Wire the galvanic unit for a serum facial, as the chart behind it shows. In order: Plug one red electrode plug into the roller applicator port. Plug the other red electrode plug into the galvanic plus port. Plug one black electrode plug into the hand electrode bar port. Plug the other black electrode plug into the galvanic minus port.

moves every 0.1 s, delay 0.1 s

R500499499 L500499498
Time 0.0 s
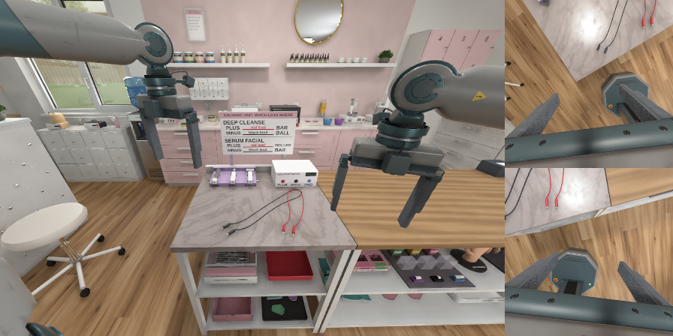C528 R568570324500600500593500463128e634517273 L450552358500600500593500463128e386486301

B504498498
B513494492
B525487485
R505502501 L505500502 B537481479
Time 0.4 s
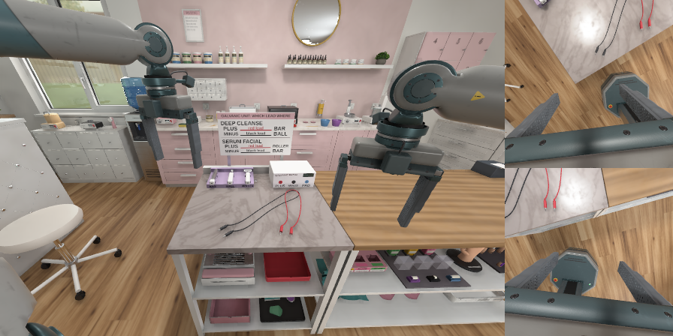C527 R569570325501600500593499463128e634517274 L450552359501600500593499463128e386487301

B545477475
B549475472
B549475472
B545477474
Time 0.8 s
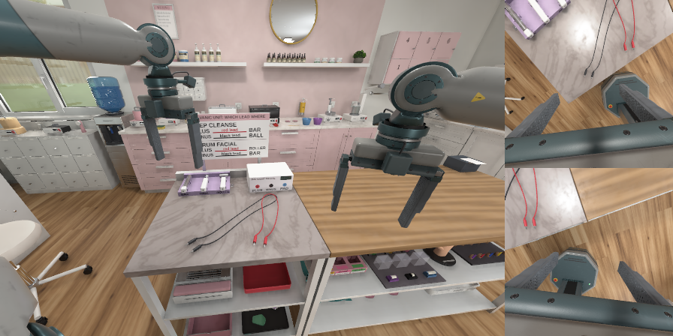C528 R569571324500600499593500463128e631517272 L450552358500600500593500463128e383486298

B538481478
B528486483
B516492490
hold
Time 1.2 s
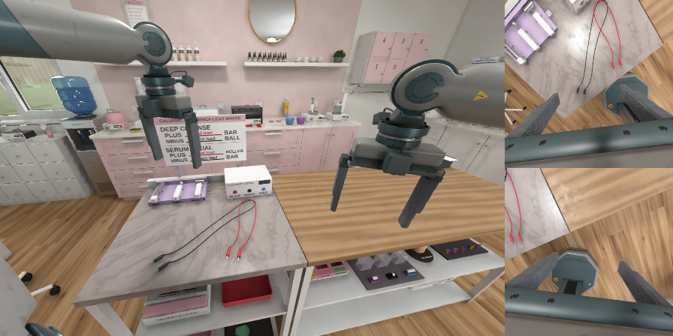C528 R568570324500600500593500463128e632517272 L449552358500600500593500463128e383486299

hold
hold
hold
hold
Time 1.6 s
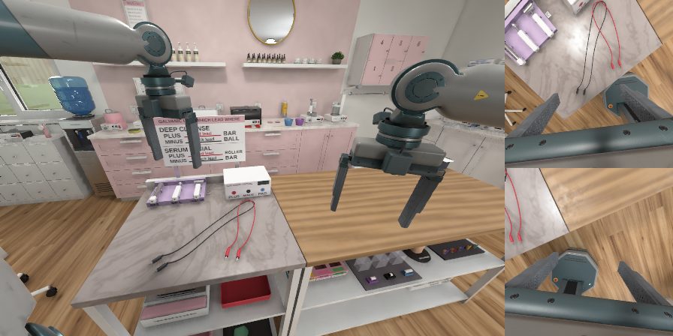C528 R568570324500600500593500463128e635517273 L449552358500600500593500463128e386486301

hold
hold
hold
hold
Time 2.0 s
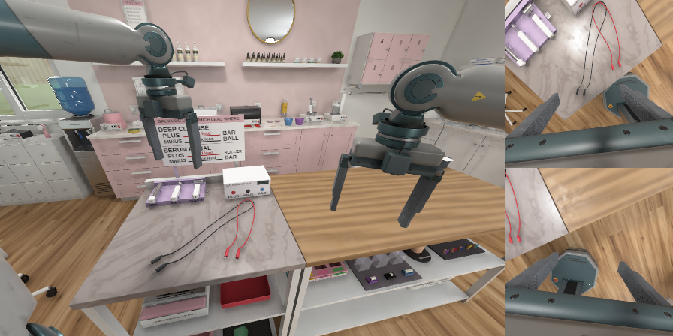C528 R568570324500600500593500463128e634517273 L449552358500600500593500463128e386486301

hold
hold
hold
hold
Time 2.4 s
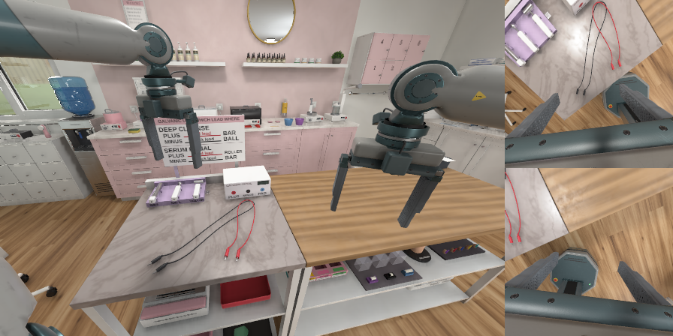C528 R568570324500600500593500463128e634517273 L449552358500600500593500463128e386486301

hold
L500498499501499500500
L499498501502498499500
L497498502503497499500
L496498504504497498500
L495497505505496498500
